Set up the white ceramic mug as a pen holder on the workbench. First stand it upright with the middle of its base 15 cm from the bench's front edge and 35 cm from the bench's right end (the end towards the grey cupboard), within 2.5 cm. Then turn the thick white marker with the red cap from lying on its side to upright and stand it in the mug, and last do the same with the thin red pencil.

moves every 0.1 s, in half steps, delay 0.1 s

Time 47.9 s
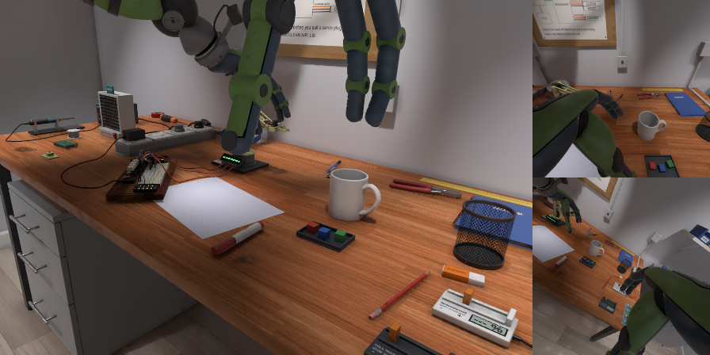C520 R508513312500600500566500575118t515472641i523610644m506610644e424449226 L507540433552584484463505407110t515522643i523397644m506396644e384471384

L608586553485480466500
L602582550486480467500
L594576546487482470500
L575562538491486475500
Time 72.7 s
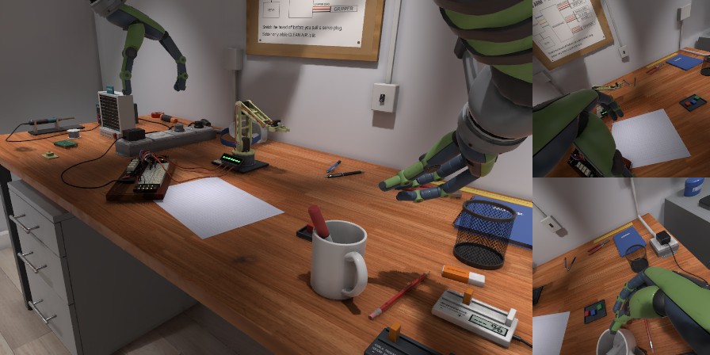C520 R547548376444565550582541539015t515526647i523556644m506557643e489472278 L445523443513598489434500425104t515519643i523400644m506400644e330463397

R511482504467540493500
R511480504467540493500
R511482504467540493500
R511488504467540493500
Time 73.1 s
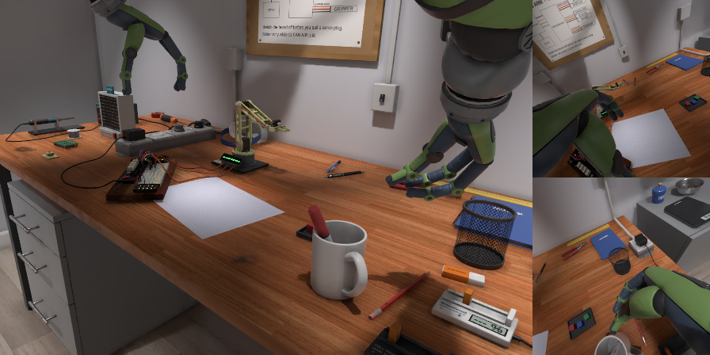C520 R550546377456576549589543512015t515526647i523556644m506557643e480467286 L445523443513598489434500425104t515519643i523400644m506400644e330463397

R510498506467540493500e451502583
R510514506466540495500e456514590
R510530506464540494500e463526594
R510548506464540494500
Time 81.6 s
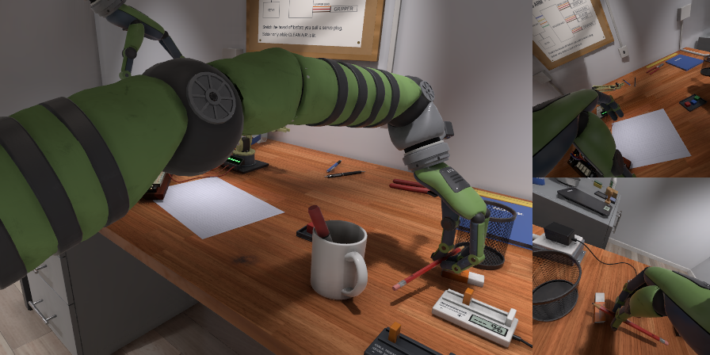C520 R572579383502599512554509416004t515532647i523550644m506551644e482517334 L445523443513598489434500425104t515519643i523400644m506400644e330463397

hold
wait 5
R498498495
hold
hold
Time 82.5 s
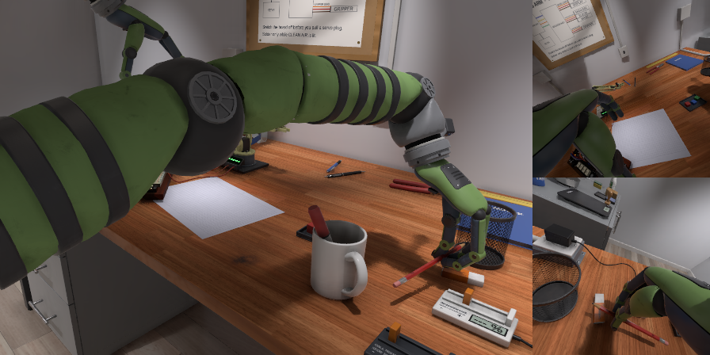C520 R572579383502599512554509416004t515532647i523550644m506551644e482517334 L445523443513598489434500425104t515519643i523400644m506400644e330463397

R499498497
hold
hold
R497492498504498497500
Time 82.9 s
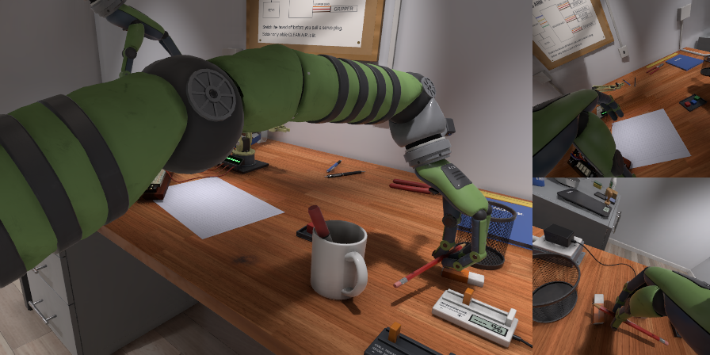C520 R572578382502599512554509416004t515532647i523550644m506551644e482517334 L445523443513598489434500425104t515519643i523400644m506400644e330463397

R495484497507496495500
R489466499516492493500
R488450498522488489500
R481434496531484485500
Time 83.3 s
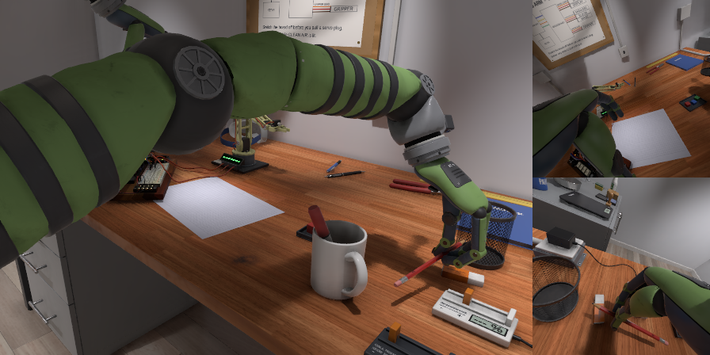C520 R572577382504599515556511418004t515532647i523550644m506551644e479511335 L445523443513598489434500425104t515519643i523400644m506400644e330463397

R478426494538480482500
R474420493541478480500
R472420489541478480500
R470422488541478480500
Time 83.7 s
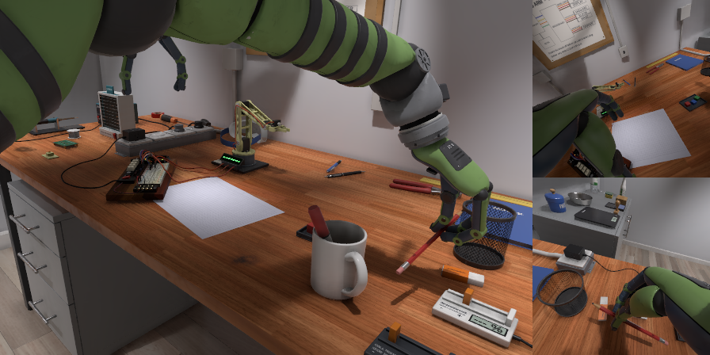C520 R569564383511592537567521428004t515532647i523550644m506551644e465483327 L445523443513598489434500425104t515519643i523400644m506400644e330463397

R466426488543478481500
R462430486543478481500
R458434485543478481500
R454438484543480481500
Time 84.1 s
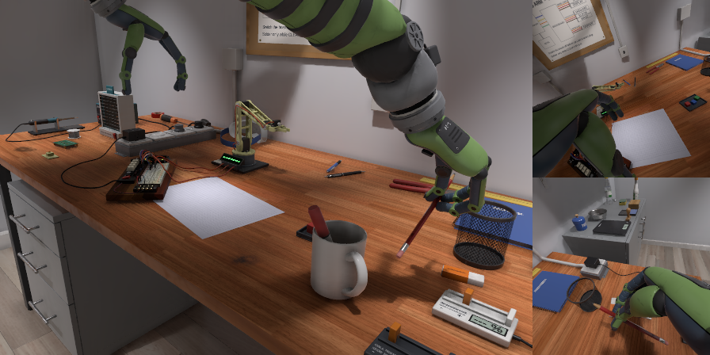C520 R564552383515580559577527443004t515532647i523550644m506551644e457467313 L445523443513598489434500425104t515519643i523400644m506400644e330463397

R452442483543480481500
R452448480543478481500
R452454480541478480500
R450460479541478480500
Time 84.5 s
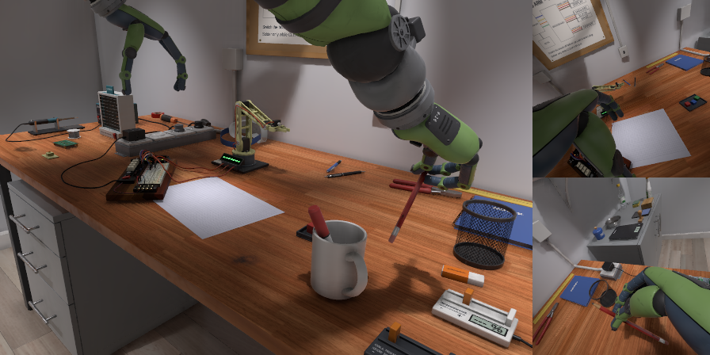C520 R557542381515562577586530459004t515532647i523550644m506551644e454457298 L445523443513598489434500425104t515519643i523400644m506400644e330463398

R448466478541478480500
R450472474543478481500
R450476474543478481500
R451482473543476481500
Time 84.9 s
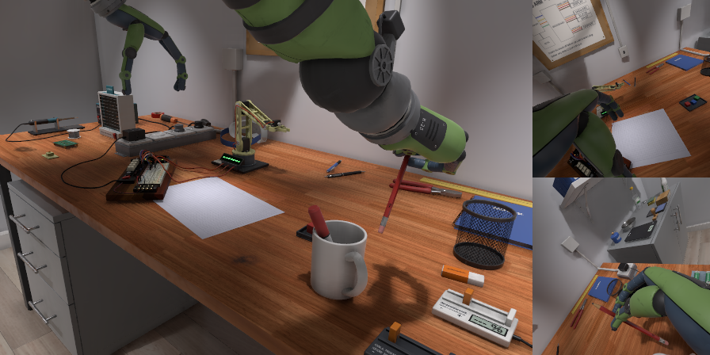C520 R549536379511542590594526476004t515532647i523550644m506551644e458453283 L445523443513598489434500425104t515519643i523400644m506400644e330463398

R449488472543476481500
R452494471543476481500
R453500469543476481500
R458504469543476481500 L498498499
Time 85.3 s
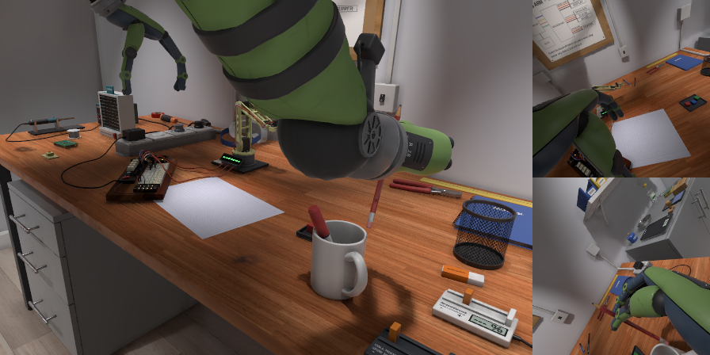C520 R542533376504522597598519491004t515532647i523550644m506551644e463454276 L445523443513598489434500425104t515519643i523400644m506400644e330463398

R461508467543476481500
R467512468541478484500
R471512470536480486500
R479510477527486488500
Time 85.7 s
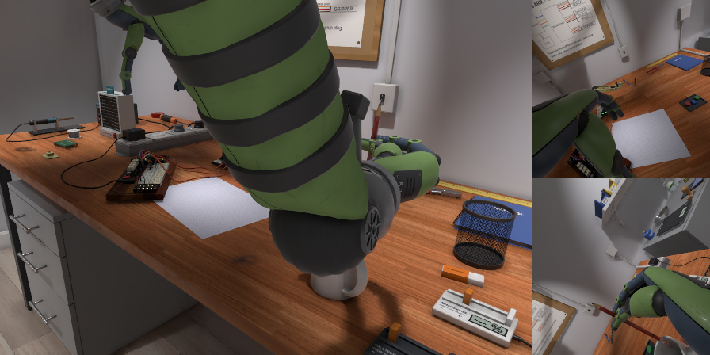C520 R535533371493500600599508507004t515532647i523550644m506551644e470458279 L445523443513598489434500425104t515519643i523400644m506400644e330463398

R484508484518490492500
R491504491512494495500
hold
hold
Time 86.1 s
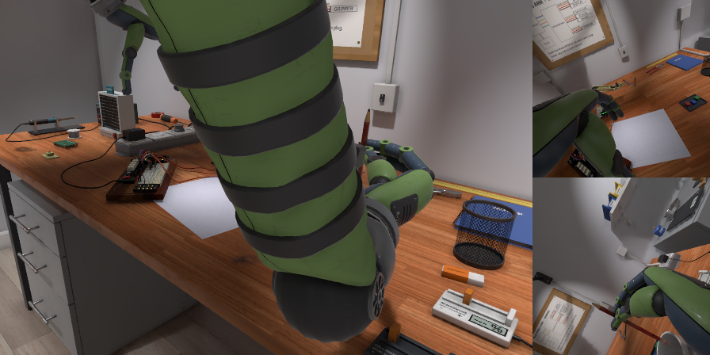C520 R531534368486487598599502514004t515532647i523550644m506551644e476463283 L445523443513598489434500425104t515519643i523400644m506400644e330463398

hold
R498498499
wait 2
R494506499501500498500e501504514
R490516497500500496500e505510524
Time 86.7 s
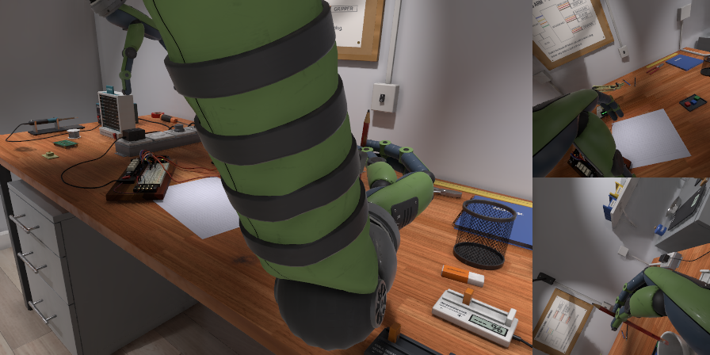C520 R531534368486487598599501515004t515532647i523550644m506551644e476463283 L445523443513598489434500425104t515519643i523400644m506400644e330463398

R481536496501500494500
R479554497500500491500i500496498m500497498
R478572499
R478584502501500494500
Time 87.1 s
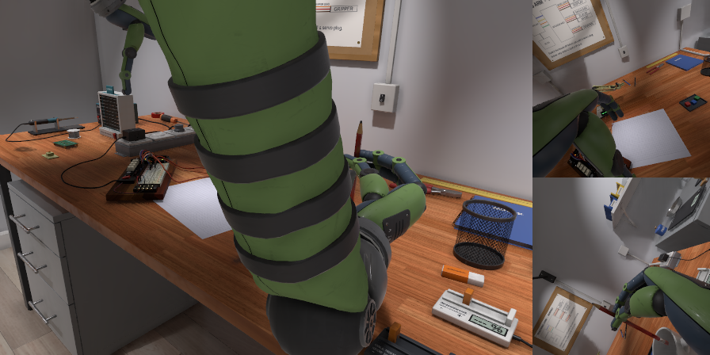C520 R529540368485487598599498515004t515532647i523550644m506551644e479467289 L445523443513598489434500425104t515519643i523400644m506400644e330463398

R482586504
R490584501e537566562
R493568501
R496554500
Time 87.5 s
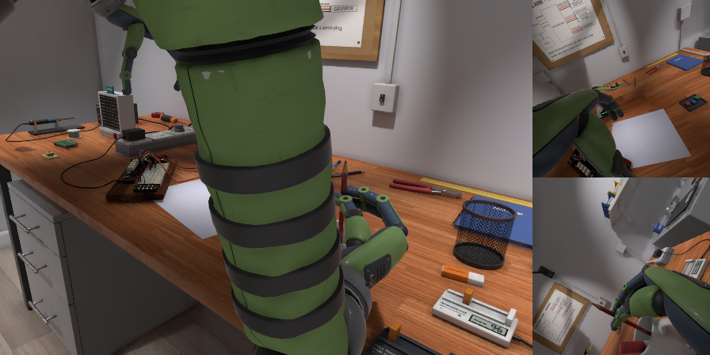C520 R527552369485487598599496515004t515532647i524550644m506551643e484475297 L445523443513598489434500425104t515519643i523400644m506400644e330463398

R498534499
R498520499
hold
R498504499
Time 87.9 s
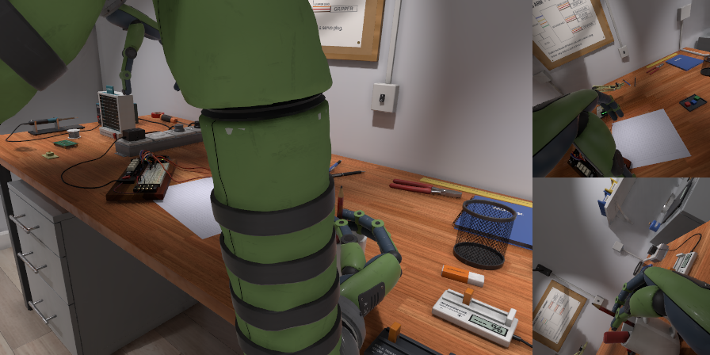C520 R526560369485487598599495515004t515532647i524550644m506551643e487481301 L445523443513598489434500425104t515519643i523400644m506400644e330463397

hold
hold
hold
Rt501504500i499498500m500498500
R499500497t499500500i500499500m500499500
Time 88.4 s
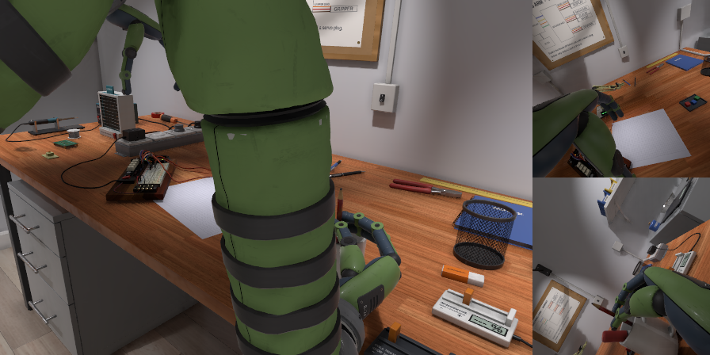C520 R526560369485487598599495515005t516532647i524551644m506552644e487482302 L445523443513598489434500425104t515519643i523400644m506400644e330463397

Rt500499500i500501500m500501500
Rt500498500i500502499m500502499
Rt500498500i500503499m500503499
Rt500497501i500503500m500503500
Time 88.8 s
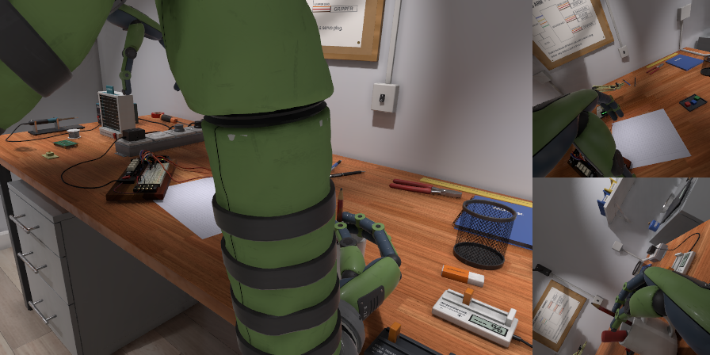C520 R526561369485487598599496515008t516530647i524552644m506553644e488482302 L445523443513598489434500425104t515519643i523400644m506400644e330463397

Rt500491500i500509500m500508500
Ri500509500
Rt500493499m500506500
hold
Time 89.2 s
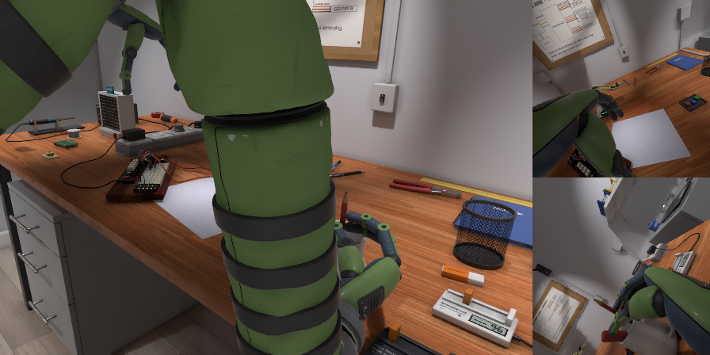C520 R526561369485487598599496515025t515522647i524561644m506561643e488482302 L445523443513598489434500425104t515519643i523400644m506400644e330463397

Ri499500500
hold
R501496494
R501496487
R504492472
R505488455
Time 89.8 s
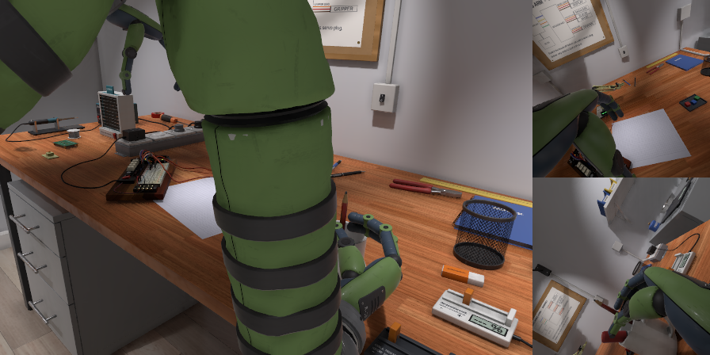C520 R527560368485487598599496515027t515521647i523562644m506563644e488481301 L445523443513598489434500425104t515519643i523400644m506400644e330463397

R510476432t499493500i500505500m500505500
R513464411t499488499i500511500m500511500e500468447
R515456399t500487499i500512500m500511500e497462436
R515450399e492458432
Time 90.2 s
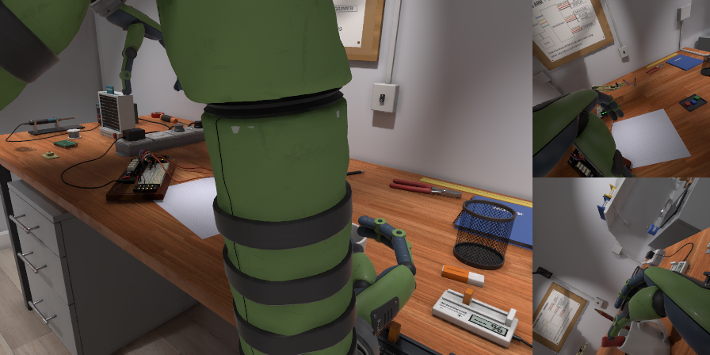C520 R528558359485487598599496514038t515515646i523567644m506568644e488479295 L445523443513598489434500425104t515519643i523400644m506400644e330463397

R513454411500500500500e490462437
R510462432
R506476457
R503486479
